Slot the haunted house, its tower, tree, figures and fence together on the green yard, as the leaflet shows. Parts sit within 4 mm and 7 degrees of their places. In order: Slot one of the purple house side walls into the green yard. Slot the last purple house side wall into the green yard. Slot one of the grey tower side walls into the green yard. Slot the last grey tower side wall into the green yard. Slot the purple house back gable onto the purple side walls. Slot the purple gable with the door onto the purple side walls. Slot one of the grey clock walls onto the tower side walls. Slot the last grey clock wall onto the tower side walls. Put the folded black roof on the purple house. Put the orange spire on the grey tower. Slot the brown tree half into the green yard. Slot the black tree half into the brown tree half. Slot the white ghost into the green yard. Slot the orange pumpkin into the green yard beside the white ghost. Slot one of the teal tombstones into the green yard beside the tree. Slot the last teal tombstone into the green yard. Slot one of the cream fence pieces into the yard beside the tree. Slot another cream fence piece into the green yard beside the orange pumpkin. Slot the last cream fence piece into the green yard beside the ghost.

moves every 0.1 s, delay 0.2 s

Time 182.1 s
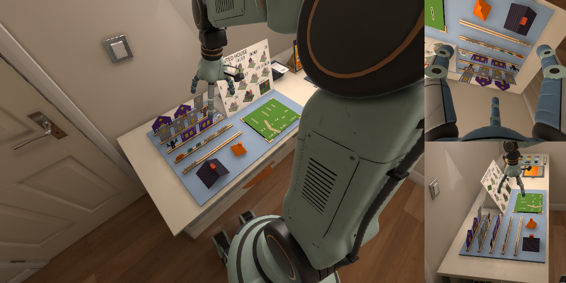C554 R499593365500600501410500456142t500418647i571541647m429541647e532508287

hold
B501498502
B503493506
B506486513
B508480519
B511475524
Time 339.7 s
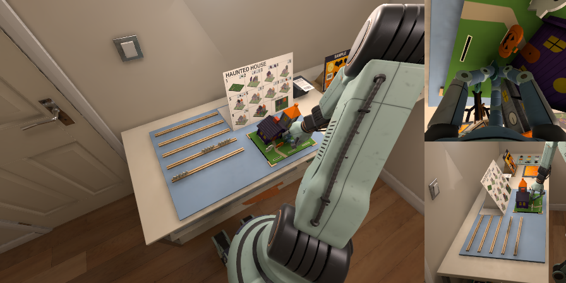C554 R596663371494595529458471586002t500490646i506505646m494505646e570529317

R499499501t500492501i509504501m490504501
R499497500t500493501i509504502m490504501
R500494499i505502501m494503501
R501490498t500499500m498501500
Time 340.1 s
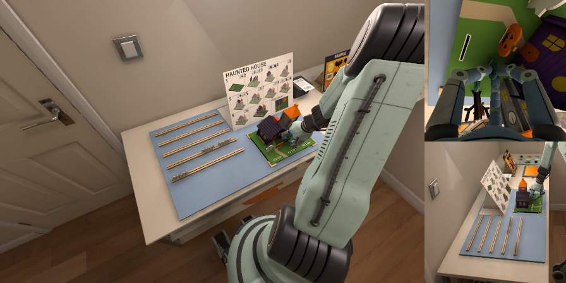C554 R596662371494595530458471586018t500482647i514508646m486508646e570528317

R502486497
R501481494
R500476492
R495467489499500500500
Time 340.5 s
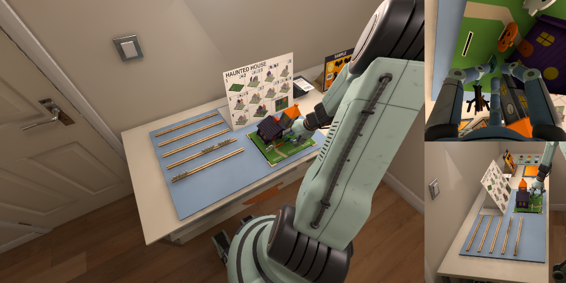C554 R596656369494595530458470586022t500481647i516509647m484509647e568524313

R489459488498500499500
R477459488496500499500
R466466490495500499500
R456478495495500499500
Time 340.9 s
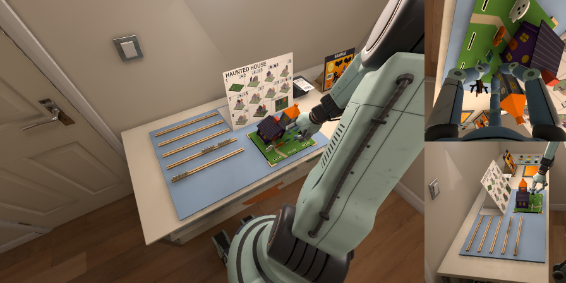C554 R591640365495596527458473587022t500481647i516509647m484509646e559514301

R451489498495500500500
R449498501494499500500
R449504503494499499500
R449509505495500499500
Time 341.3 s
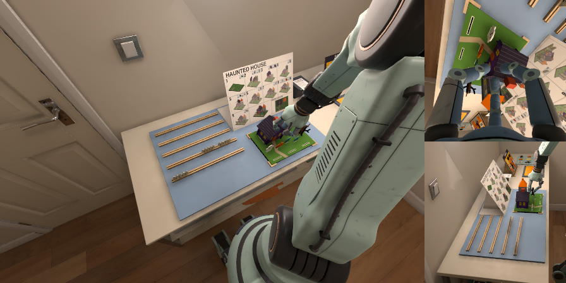C554 R570634364496598520457480588022t500481647i516509647m484509646e548510295

R449512506495500500500
R450514506495500500500
R450515506495500500500
R451516506495500500500
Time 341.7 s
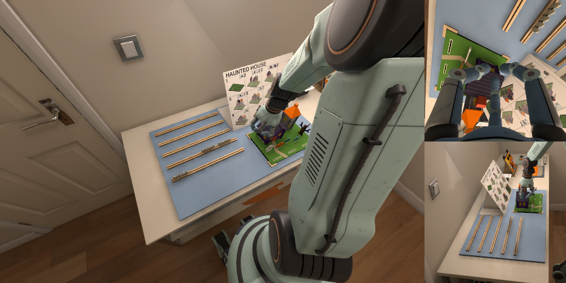C554 R548639366498599513457488589022t500481647i516509647m484509646e541512299

R451517506495500500500
R453519506495500499500
R455521506495500499500
R463522505497500500500
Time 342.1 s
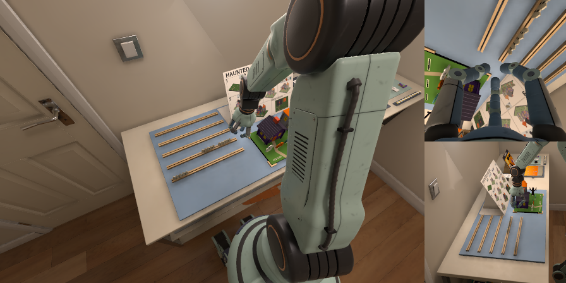C554 R526646369499600505457496590022t500481647i516509647m484509646e533518308

R472523503498500501500
R486519501
R496513501
R500507500500500500500
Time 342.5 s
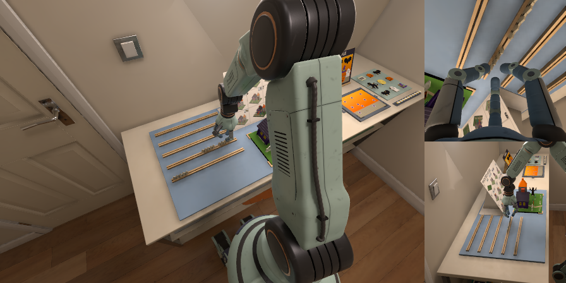C554 R514656370499600501457499590022t500481647i516509647m484509646e527525316

hold
R500500500
hold
R500501500t500506500i496498500m504498500
R501509500
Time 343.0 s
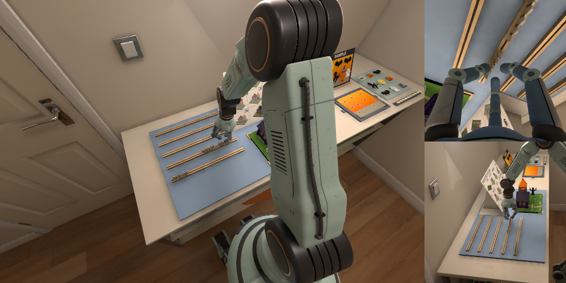C554 R514658370499600501457499590022t500481647i516509647m484509646e527526317

R501517500t500506500i495498500m504498500
R501517500t500506500i495497500m504497500
R500513500t500506500i495497500m504497500
R500506500t500504500i495497500m504497500
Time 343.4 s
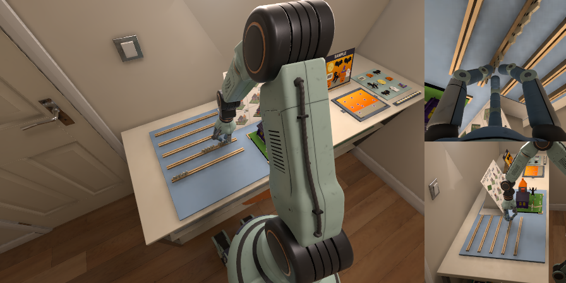C554 R514663370499600500457499590010t500489647i511507647m488507647e526529320

Rt500500499i500500499m505497500
Ri501500499m505497499
R500500500t500503498i499498499
R500494500t500508498i494496498m504497497
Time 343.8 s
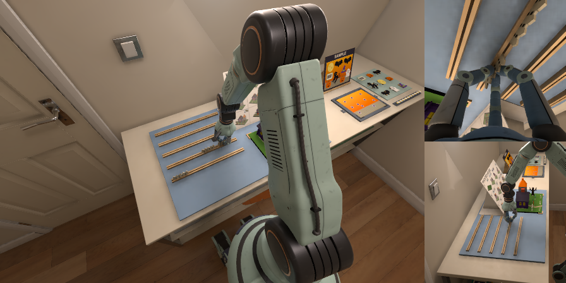C554 R514665370499600501457499590005t500489647i509506647m492505648e526530321

R501485499t500511496i490494495m507495495
R508474496t500512494i488492493m510492493
R517466493
R529470487i491492494
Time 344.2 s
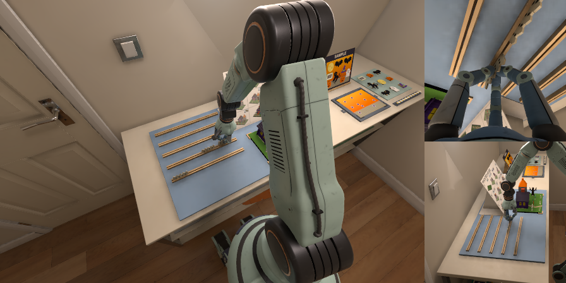C554 R516658369499600501457499590001t500491647i506506646m494505647e528526317

R540479481499500499500m509492493
R546487479
R547492479
R548496479
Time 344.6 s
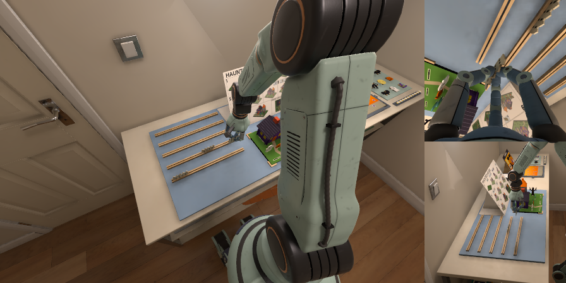C554 R531648362500600500456499590001t500491647i506505646m494505646e535517307

R549498481499500499500
R550499484
R550498489499500499500i491492494m508491494
R552498494
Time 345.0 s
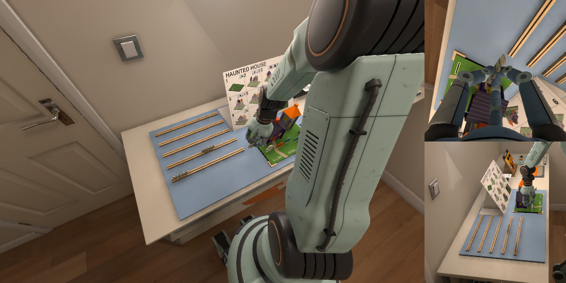C554 R553647354500600500456500590001t500491647i506505646m494505646e543514302

R552499499499500499500
R552499505
R552498509
R551498513499500499500
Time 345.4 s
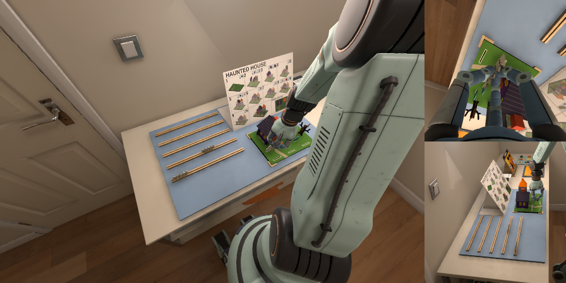C554 R576646352500600499456501590001t500491647i506505646m494505646e552515304

R551499517
R550501520
R549504520
R547510519500500498500i492491494m507492495
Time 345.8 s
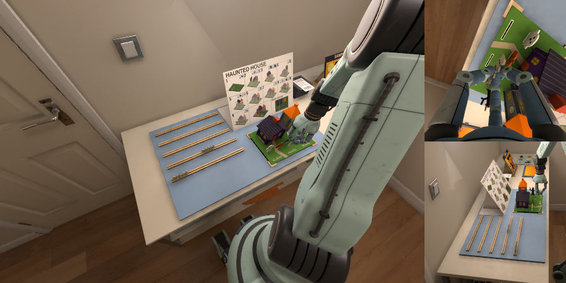C554 R598646359500600498456502590001t500491647i506505646m494505646e563521310

R543516518
R532523514500500499500
R519528508
R508523503
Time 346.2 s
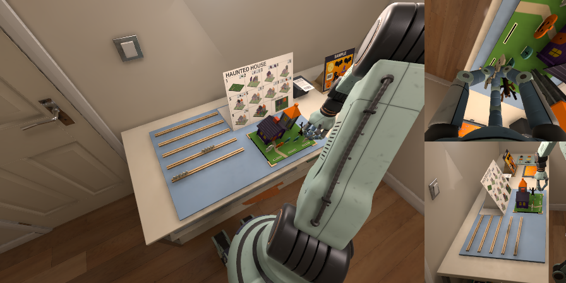C554 R616652365501600497456503590001t500491647i506505646m493505646e574531317

R502515501
R499507500
hold
hold
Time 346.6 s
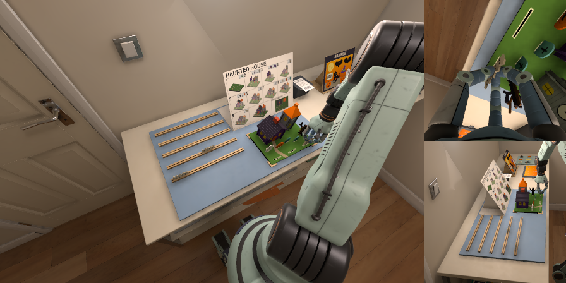C554 R619660366502600497456503590001t500491647i506505646m493505646e578535321

hold
R502503503499500501500
R504506506498499503500
R503506505
R501504501
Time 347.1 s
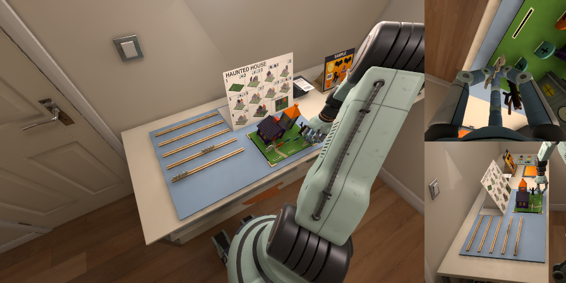C554 R619660367501600496456504590001t500491647i506505646m493505646e579537322

R499503500
R500504500
R500505500
R500505500
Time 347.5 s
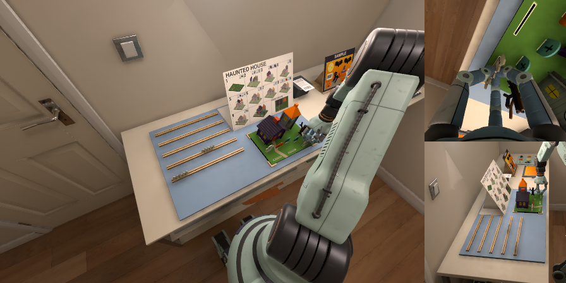C554 R619662368499600495456504589001t500491647i506505646m493505646e580539323

R500504500t499511494i493491494m506491495
hold
hold
hold
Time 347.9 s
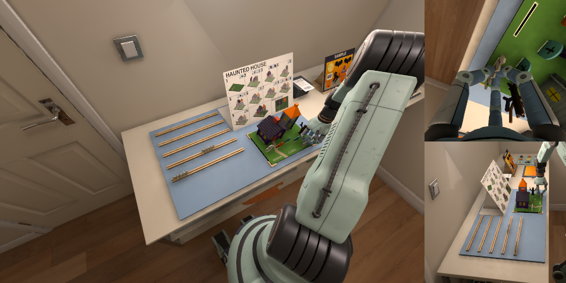C554 R619664368500600496456504589000t500490647i506504646m494504646e580539324

R500499500t499509496i495493496m504494497
Rt500503499i498498499m502498499
Rt500499500i501501500m499501500
R500499500t500497500i503502500m497501500
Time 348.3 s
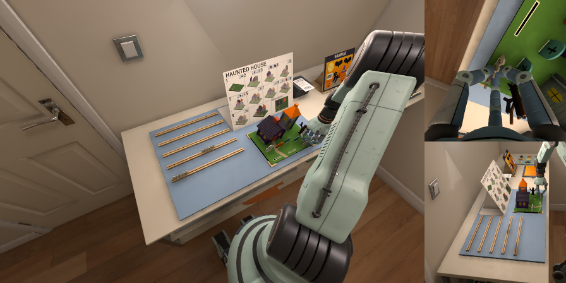C554 R619664368499600496456504589001t500490647i506504646m493504646e580540323

R500496500t500495499i504502499m496502499
R500493500t500492499i508504500m491504500
R501490498t500494499m493504500
R500487496t500497500
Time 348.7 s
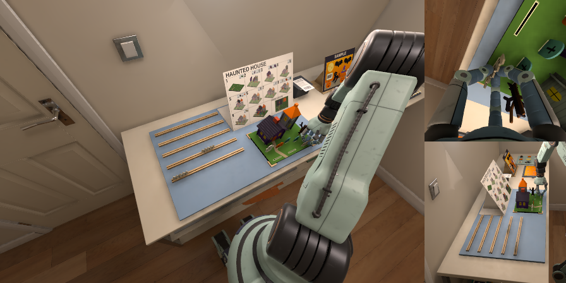C554 R619663368499600496456504589009t500485647i509507645m490506646e579539323

R494484495
R485483493
R470484488t500501500i501500501
R458487482501500500500
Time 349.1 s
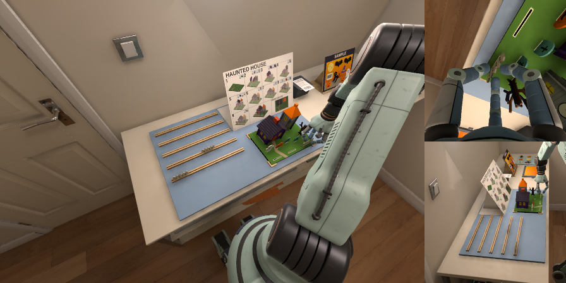C554 R618657366500600496456504590021t500481647i515510646m484509646e576533319

R452492479
R450496478
R450498479
R450499479
